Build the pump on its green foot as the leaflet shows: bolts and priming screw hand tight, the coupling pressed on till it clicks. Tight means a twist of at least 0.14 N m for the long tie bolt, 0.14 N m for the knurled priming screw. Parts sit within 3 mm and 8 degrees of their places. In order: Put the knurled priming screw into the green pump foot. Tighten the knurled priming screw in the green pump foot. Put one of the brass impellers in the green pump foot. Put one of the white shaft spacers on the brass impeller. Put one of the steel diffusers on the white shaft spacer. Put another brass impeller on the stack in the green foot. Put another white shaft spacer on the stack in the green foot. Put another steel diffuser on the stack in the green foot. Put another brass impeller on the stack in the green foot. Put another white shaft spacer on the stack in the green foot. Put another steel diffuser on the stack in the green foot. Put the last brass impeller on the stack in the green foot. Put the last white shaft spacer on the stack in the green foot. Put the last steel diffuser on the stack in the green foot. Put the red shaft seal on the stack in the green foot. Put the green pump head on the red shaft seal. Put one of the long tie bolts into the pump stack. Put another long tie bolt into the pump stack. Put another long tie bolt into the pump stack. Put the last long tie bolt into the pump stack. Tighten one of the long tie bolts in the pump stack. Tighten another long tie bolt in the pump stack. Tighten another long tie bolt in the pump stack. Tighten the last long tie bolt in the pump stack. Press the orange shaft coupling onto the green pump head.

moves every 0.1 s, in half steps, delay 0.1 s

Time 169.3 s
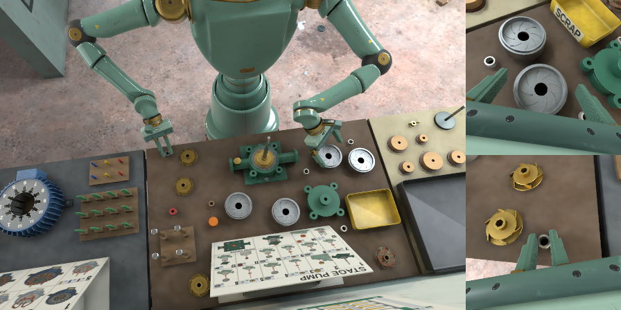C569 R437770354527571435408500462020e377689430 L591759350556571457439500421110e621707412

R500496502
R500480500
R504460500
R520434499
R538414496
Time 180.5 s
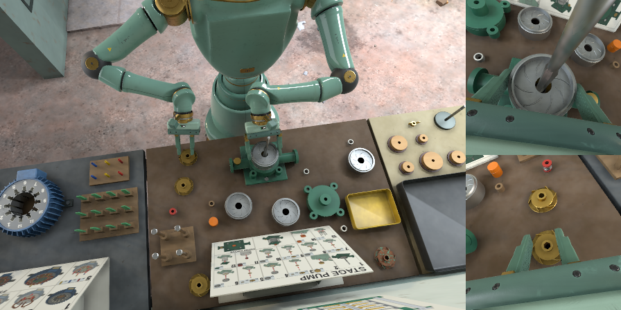C569 R457759351498571430400500502038e390698407 L528751344510571430401500485098e593712399

hold
L500500502
hold
hold
R500512502
R500524502 L502498502
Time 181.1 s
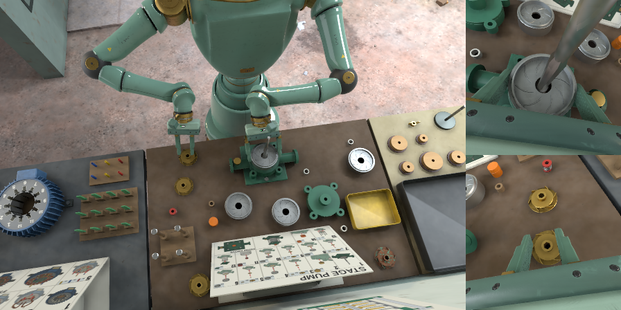C569 R457759351498571430400500502038e390699407 L528753344510571430401500486098e593713399

R500532502 L502502502
R500532502498502498500 L502506502
R500528502 L500508502
R500520502500500500500 L500508502
R500512502 L500506502
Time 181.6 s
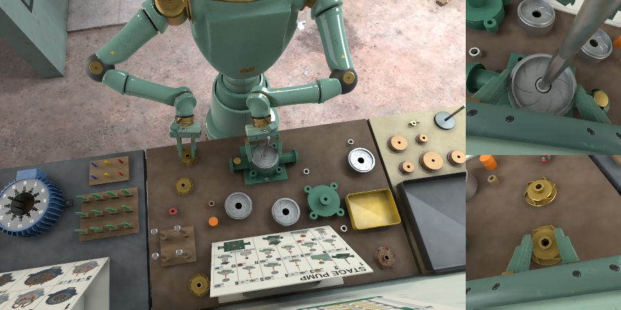C569 R457767351498570429400500503038e392702406 L528755344510571430401500486098e593713399

R500506502 L500506502
R500502502
hold
hold
R500502500500500500462 L500504500500502502512
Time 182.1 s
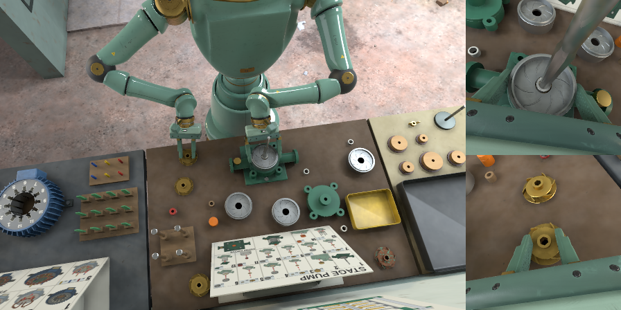C569 R457769351498571429400500503038e392703406 L528756344511570430401500486098e593714399

hold
hold
hold
R500492502 L499492508
R500474502 L497480520
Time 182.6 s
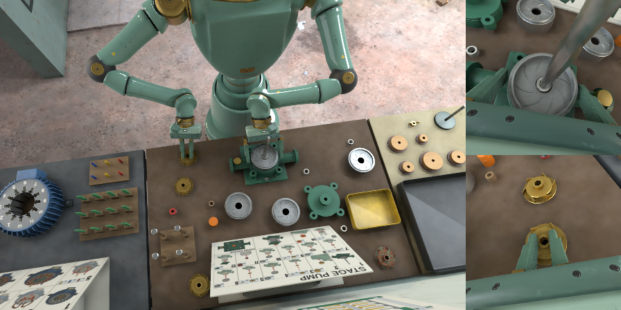C569 R457768351498571429400500503019e392703407 L528756345509571430401500486110e594714400

R508444500 L496464536
R522418501e499468484 L495450554
R544406499500498500500 L513450551500498500460
R566410498500494500500 L546464531500498500460
R582418497500494500500 L579482507502500498460
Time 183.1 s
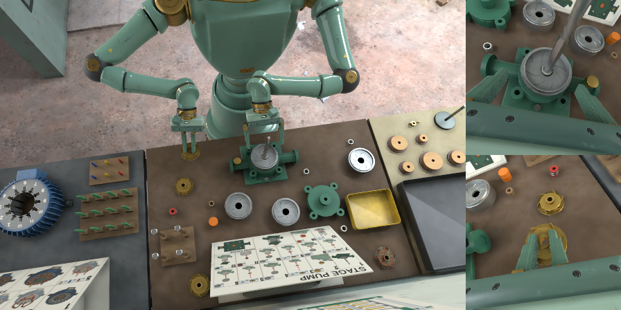C569 R465749351500571430400501500019e394697401 L531746355509570430401499486080e599713401

R588420497498494500500 L600494492502500498460
R588422497498494500500 L609500485500500500463
R588422497500492500500 L611500487
R588424499500492500500e580456439 L610504493
R588422499500494500500 L610508501
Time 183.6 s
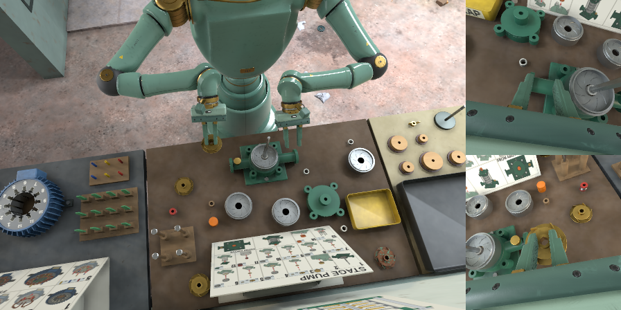C569 R488729351504571430400500494019e412690384 L559746352509570430401500486033e623707413

R586422499500494500500 L609516509
R586422499500492500500 L607520517
R584426499498492500500 L606524527
R578430499498494498500 L604526532
R564442498498496498500 L602528534
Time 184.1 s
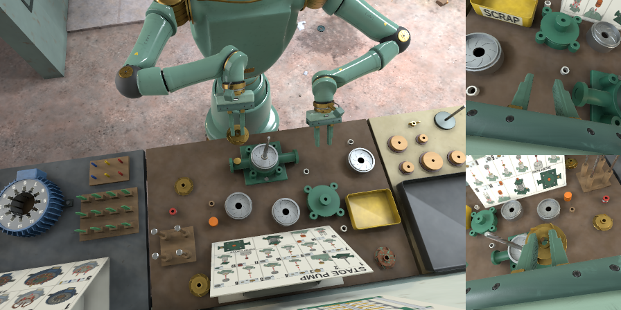C569 R510710350508571430401500488019e434676375 L587751357510570430401500486033e641702436

R544460499500496498500 L600528534
R524476501 L596526532
L592524530
L576520525
L551514517
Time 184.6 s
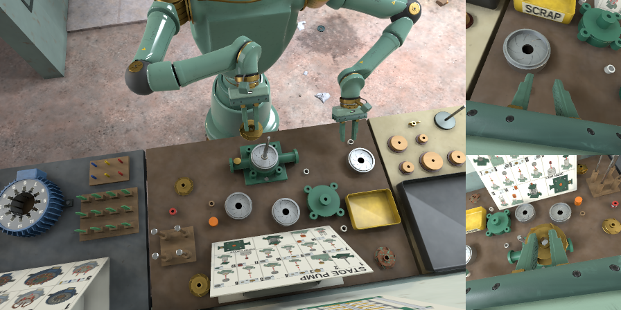C569 R516704350510571430401501487019e439672374 L611758364509570430401500487033e649694456

L529508510
hold
hold
hold
R512500497
R526502492
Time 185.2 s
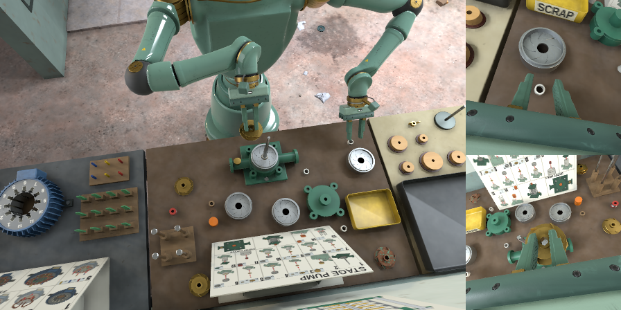C569 R516704350510571430401501487019e440672374 L615759365510570430401500487033e649693459

R541504487500502502500
R551504485
R549504485498502500500
R537504490
R524502493
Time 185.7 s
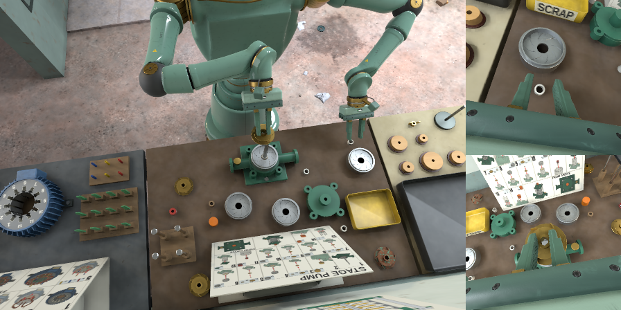C569 R527706346508571430401499489019e452673373 L615759365510570430401500486033e649693459

R514500497
R508504500
R502508502
R500514502
R498516500
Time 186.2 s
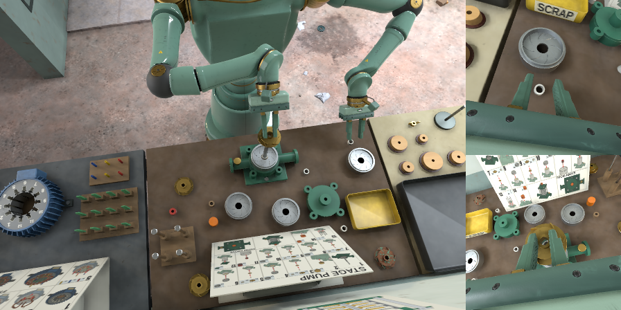C569 R530708345508571430401500488019e453674372 L615759365510570430401500486033e649693459

R500512500
hold
hold
hold
R498510502
R498526502e500524500
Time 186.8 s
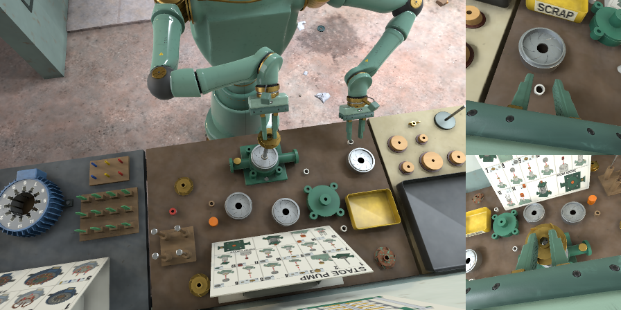C569 R530710345508571430401500488019e453676372 L615759365510570430401500486033e649693459

R498546502e500538500
R500558502e500544500
R500558502
R500550500
R498540502
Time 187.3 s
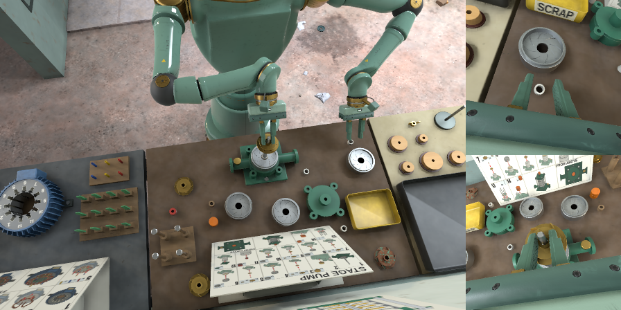C569 R530723345508571430401500488019e453686372 L615759365510570430401500486033e649693458

R498532502
R500522502
R500514500
hold
hold
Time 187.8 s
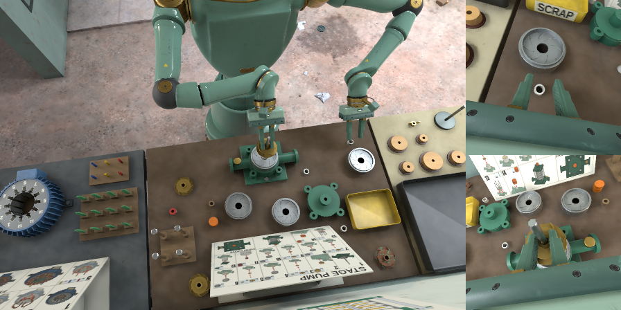C569 R530730345508570430401500488019e453689373 L615759365510570430401500486033e649693458

hold
R500514502
R500530502 L500502500
R500548502 L500512498
R500556502 L500526496
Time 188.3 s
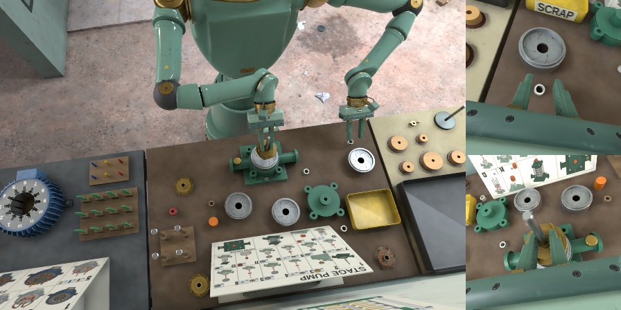C569 R530736345508571430401500489019e453693373 L615760365510570430401500486033e649693458

R500552502 L498534498
R500544502 L498534500
R500536502 L500528502
R500528502 L500522502
R500518502 L500514500
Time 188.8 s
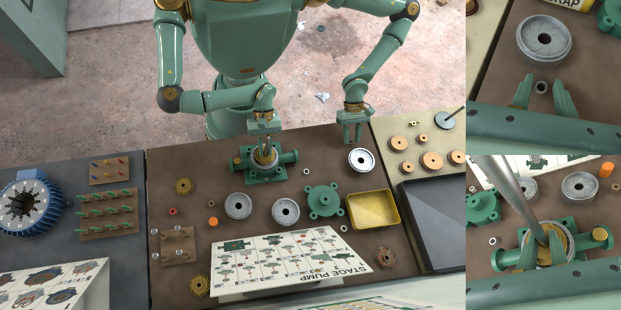C569 R530747345508570429401500489019e454700375 L615768365510570430401500486033e648697456

R500510502 L500508500
hold
L500500502
hold
R500502500502500500515 L500500500500500500467
hold
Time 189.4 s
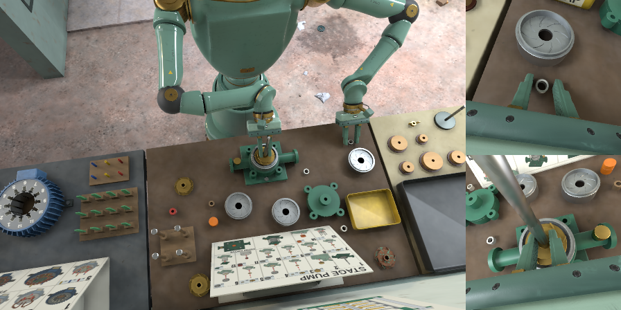C569 R530748345508570429401500489021e454700375 L615770365510570430401500486030e648698455

hold
hold
R497496508 L500488500
R495486520 L498470500
R488472533 L490446499
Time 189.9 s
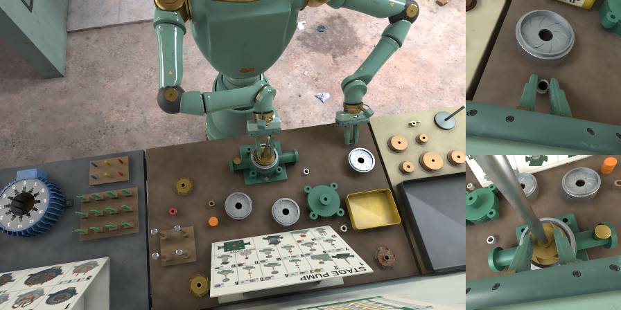C569 R530748346508571430401500489034e453700375 L615768364510570430401500486020e648697456

R479462541 L474420496500502500500
R456466529500502500504 L449412489502506500500
R428480498 L425420483502508500500
R406492472 L408432478500508500500e488502441
R397498460500502500500 L402434476500510500500
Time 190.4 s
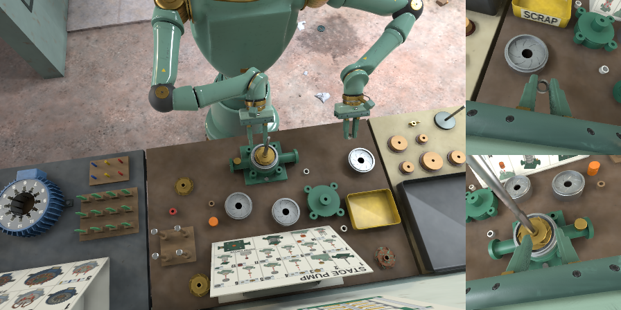C569 R519741351508571430401500489038e440696375 L603749362507571430400500491020e648694450

R395502460500504500500 L402434478500510500500
R397506460 L404436478500510500500
R397512458500502502500 L404436478500508500500
R399518458500502502500 L404436478500508500500
R401526458 L404434478500510500500
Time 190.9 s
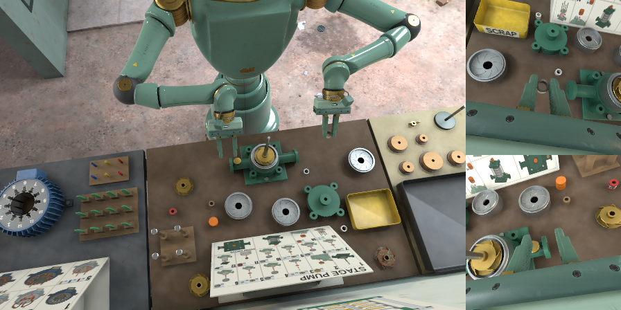C569 R492743340506571430400500491038e414695384 L578732356501571429400500499019e639694429

R405534458500502500500 L404434478500510500500
R407540458 L404434478500510500500
R407542458500502500500 L404436478498510500500e435458422
R411542459 L409438480498510502500
R417540461498502500500 L415440481500508502500
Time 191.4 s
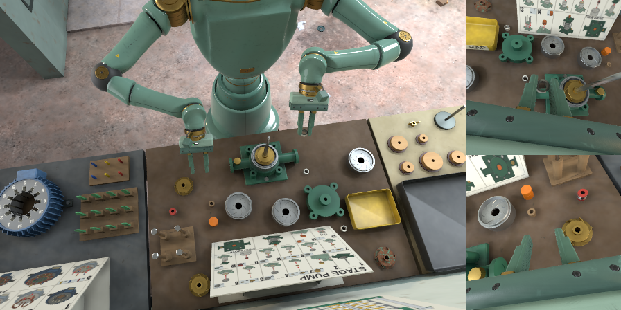C569 R468753328505571430400500493038e398696396 L553716351495571429400500508019e623685408

R432532470 L429450484500506500500
R455522481500502500500 L451466489500504500500
R475510490 L474480496
L492490499498502502500
hold
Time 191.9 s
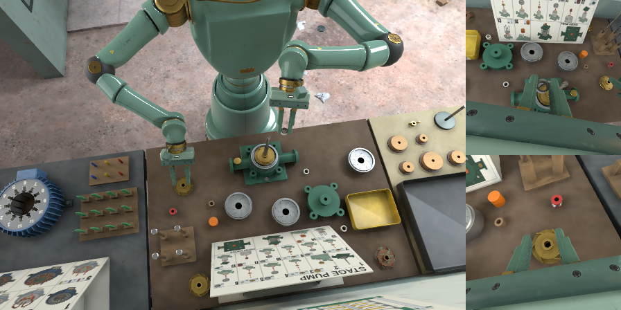C569 R454759322504571429400500494038e395696400 L539706348492571430401500512019e614679401

L500500502
hold
L490502499
L476502494
L461504490
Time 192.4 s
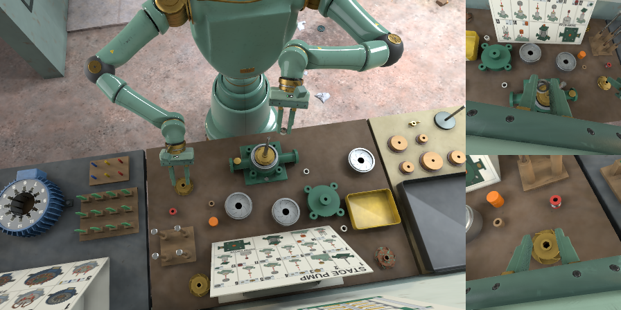C569 R455759322504571429400500494038e395696400 L538706347491570430401500512019e612679400

L453506489
L457506491
L470502494
L484502497500500500500
L494506498
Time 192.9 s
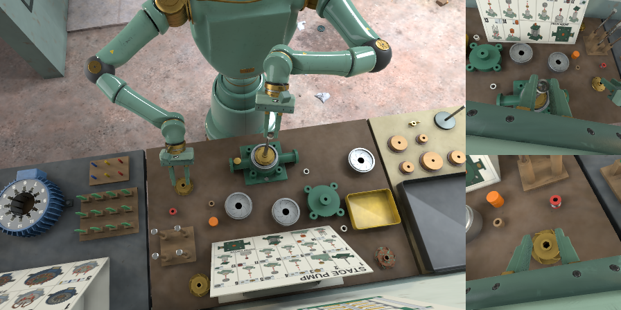C569 R455759322504571429400500494038e395696400 L528708345491571430401500512019e603679395

L500514500
L502518502
L500516502
L500508502
hold
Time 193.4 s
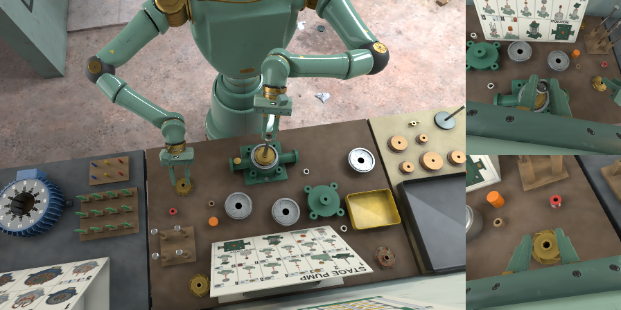C569 R455759322504571429400500494038e395696400 L527711345491571430401500512019e603681395

hold
L500516500
L500534500
L500550502
L500556502
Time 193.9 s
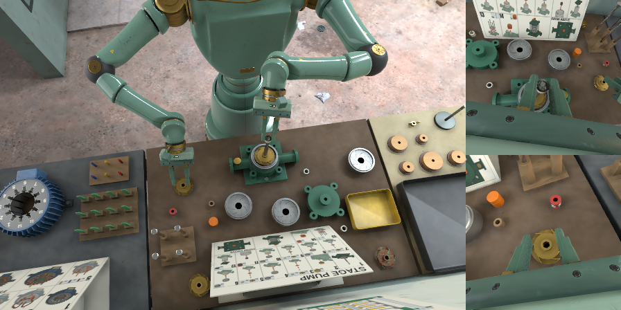C569 R455759322504571429400500494038e395696400 L527716345491571430401500512019e604685395

L500556502
L500548502
L500540502
L500538502
L500544502
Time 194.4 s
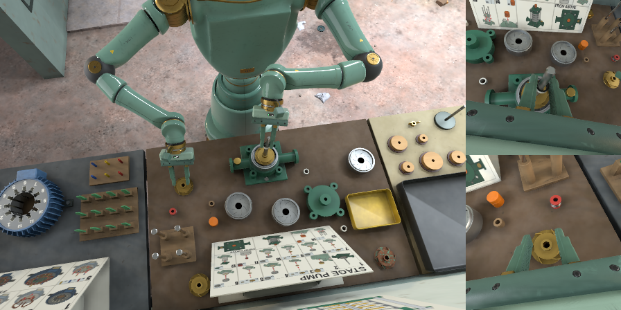C569 R455759322504571429400500494038e395696400 L528729345492571430401500512019e604693396

L498552502
L498552502
L498546502500502500500
L498538502
L498528502
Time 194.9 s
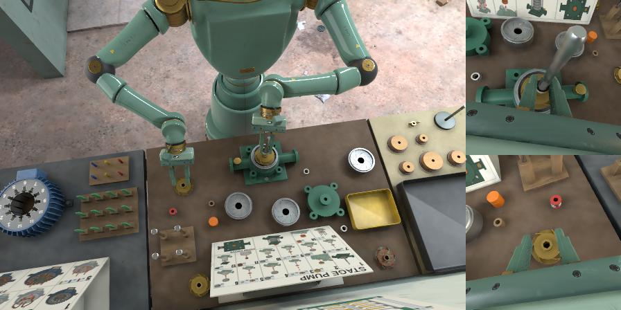C569 R455759322504571429400500494038e395696400 L528742345491571430401500512019e604701398

L500518502
L498510502500500500515
L498506502
hold
hold
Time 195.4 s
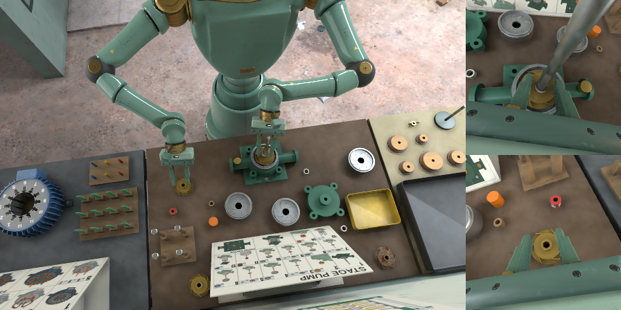C569 R454759322504571429400500494038e395696400 L527746345491571430401500512034e603703398

L502496504
L503486516
L506476530
L519466541
L539462546500502500540
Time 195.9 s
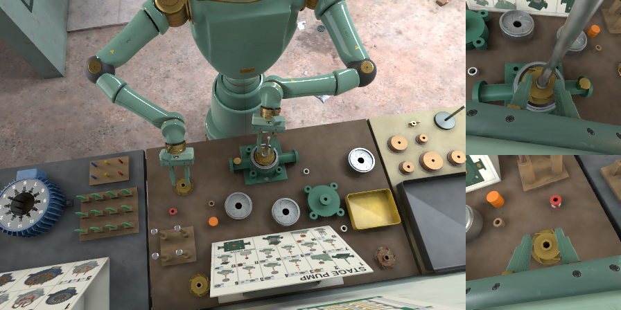C569 R455759322504571429400500494038e395696400 L528742349491571430401500513034e606701399

L570472528500506500540
L596490504500508500540
L609500485500508500537
L607504473502510500500
L585514451502512500500
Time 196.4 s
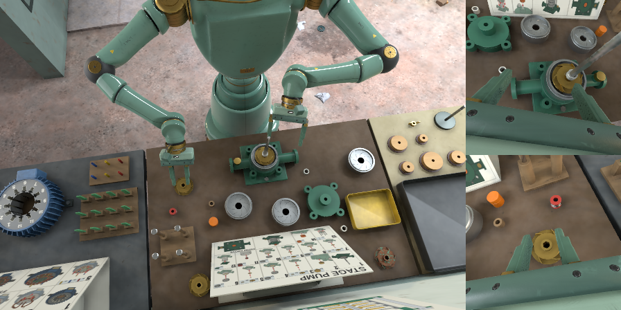C569 R455759322504571429400500494038e395696400 L550738351487571430402500518110e628696414

L560524426500512500500
L520534411498510500500
L490536402498510500500
L470538400500510500500
L464538400500510500500
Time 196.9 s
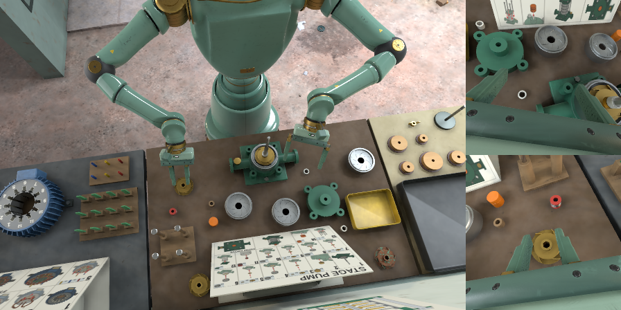C569 R455759322504571429400500494038e395696400 L558746330480571432404500528110e624698411

L462538400498508500500
L460538402498508500500
L462536408498508500500
L465532416498508500500
L474522437
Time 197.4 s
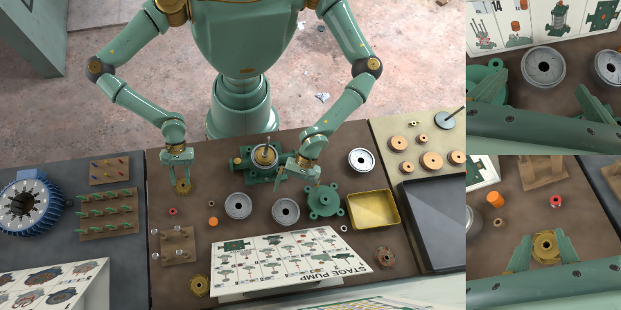C569 R455759322504571429400500494038e395696400 L548756305474571434407500536110e602702398

L482514461500502500500
L491506483
hold
hold
hold
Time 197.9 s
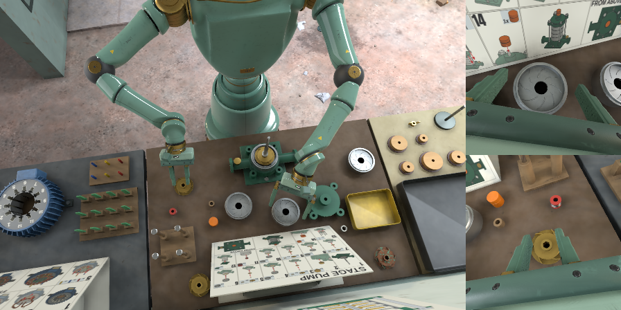C569 R455759322504571429400500494038e395696400 L545759297473571435407500538110e594703395

L498500502
L498502502
L496510500
L496520496
L496528496
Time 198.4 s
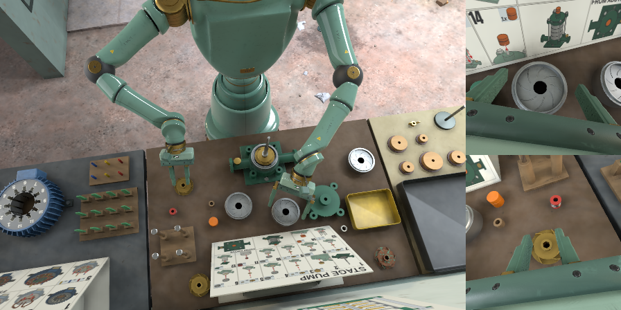C569 R455759322504571429400500494038e395696400 L545762297473571435407499538110e592704395

L498530498
L500526502498500498500
L502520502
L500512502
L500508500
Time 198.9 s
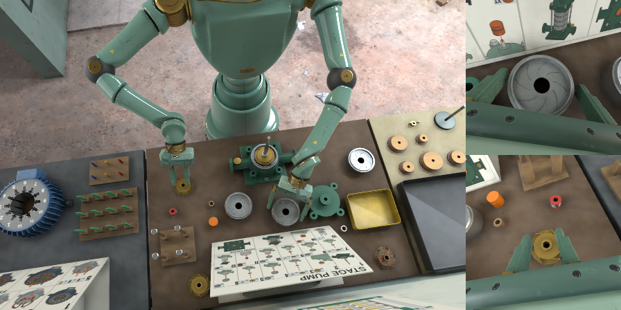C569 R455759322504571429400500494038e395696400 L544768297474571434407500538110e590707395

hold
hold
hold
L500498502500500500460
L500498502500500500460
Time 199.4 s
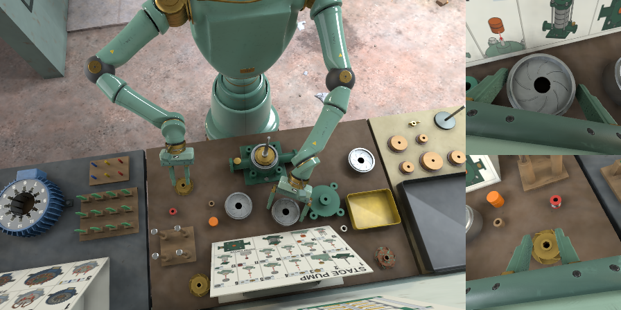C569 R455759322504571429400500494038e395696400 L545768297474571434407501537096e589708395

L500500502500502500460
L500498502500500502490
L500490500500500502490
L500474500500500500490
L498446504500500500500
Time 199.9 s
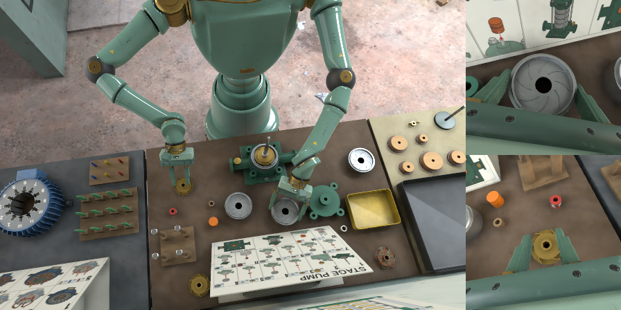C569 R455759322504571429400500494038e395696400 L545767297473571435407500538096e590707395

L497416510
L493396518
L490392527
L486394533
L484394537
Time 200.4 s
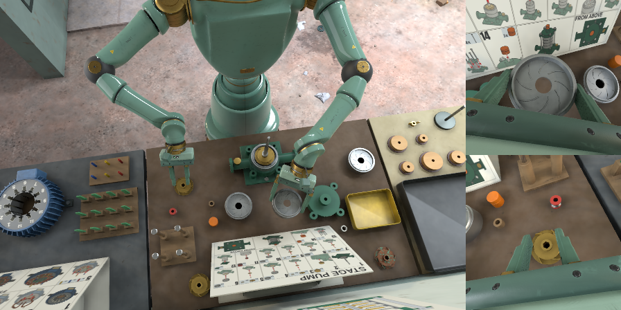C569 R455759322504571429400500494038e395696400 L543743302474571435407500538096e601695396

L484394539e530440504
L484394539e524438504
L485394541e520440507
L483396543e516442507
L479406551e517444509
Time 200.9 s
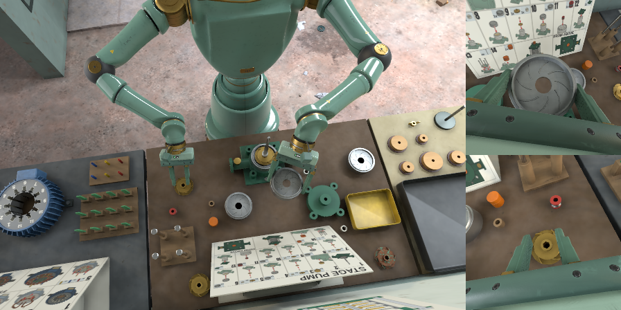C569 R455759322504571429400500494038e395696400 L539717312474571435407500538096e607680397

L474418566
L469440580
L464462594
L464484596
L466494592
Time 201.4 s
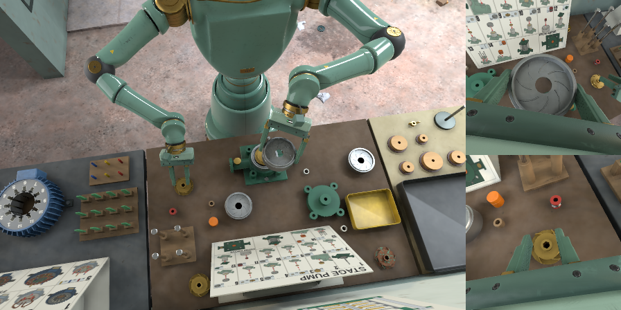C569 R455759322504571429400500494038e395696400 L531704333474571434407501538096e611670400

L473498574
L481498551
L488498529
L495498512
L498498504500498502500
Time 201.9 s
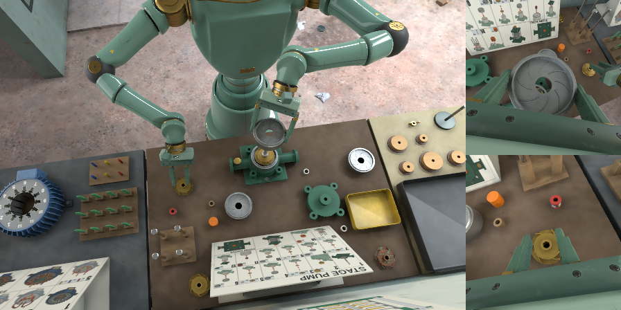C569 R455759322504571429400500494038e395696400 L527705345474571435408501538096e611668401

hold
hold
hold
L502510502
L502526502
L502542502
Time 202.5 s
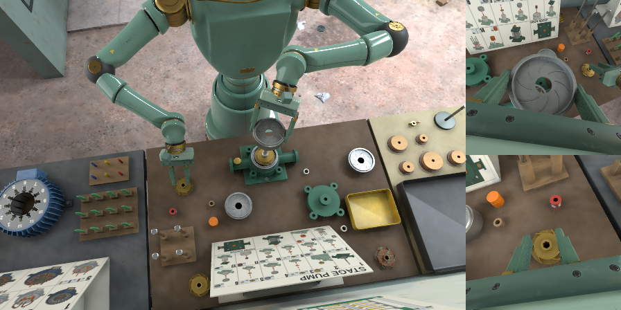C569 R455759322504571429400500494038e395696400 L527707345474571435407500537096e612670400

L502552504
L500560504
L500568502
L500578502
L502586504
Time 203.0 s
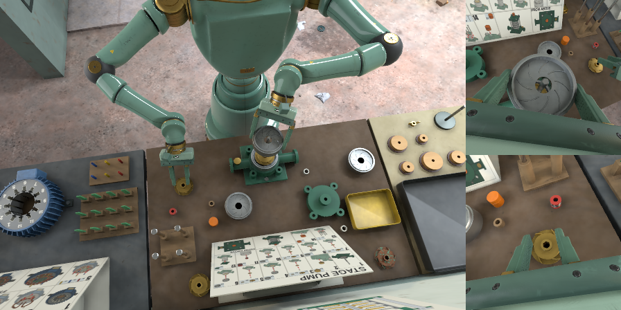C569 R455759322504571429400500494038e395696400 L527722345473571435407500537096e612681399

L500582504
L500570504
L500554504
L500542504
L500526502
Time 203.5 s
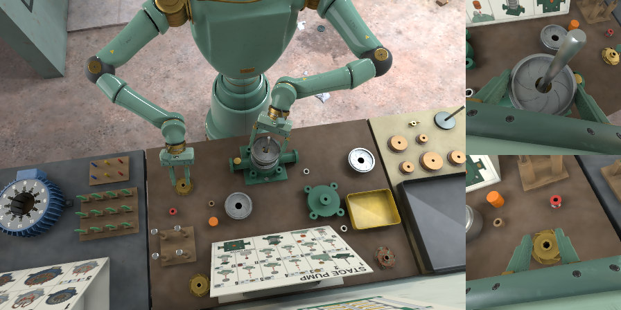C569 R455759322504571429400500494038e395696400 L527742345474571434407500537096e611693400

L500514502
hold
L500500502
hold
hold
R502512500 L502496502
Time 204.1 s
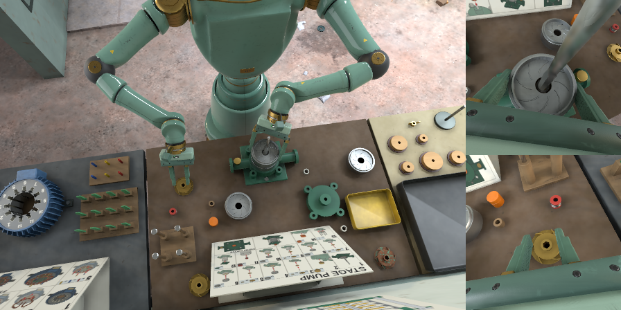C569 R455759322504571429400500494038e395696400 L527745345473571435407500537096e611694400

R502524500 L502498502
R502530502 L502502502
R502528502 L500506502
R500526502 L500506502
R500520502 L500506502
